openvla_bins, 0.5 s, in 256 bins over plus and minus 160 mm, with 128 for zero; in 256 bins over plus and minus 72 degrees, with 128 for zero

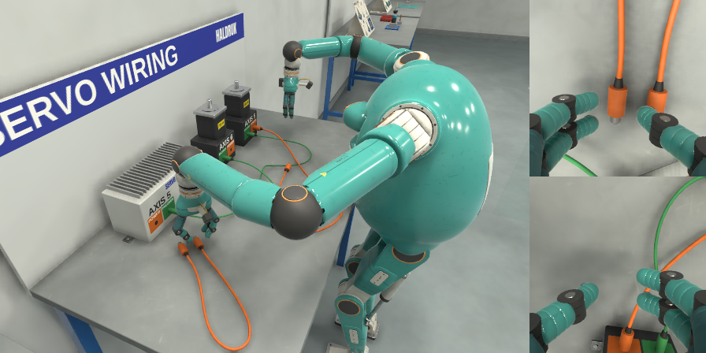R 99 -257 1385, -1 82 57, -18 56 -81, 32, tips 0 -25 146, 12 24 147, -12 24 146. L -178 151 921, -3 79 61, -84 31 -45, 31, tips 0 25 146, 12 -24 147, -12 -24 147. Base. Camera 699, 0 -82 -57

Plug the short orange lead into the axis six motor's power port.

219 79 155 128 128 128 64 128 128 128 128 128 128 128 128 128 128 128 128 128 128 128 64 128 128 128 128 128 128 128 128 128 128 128 128
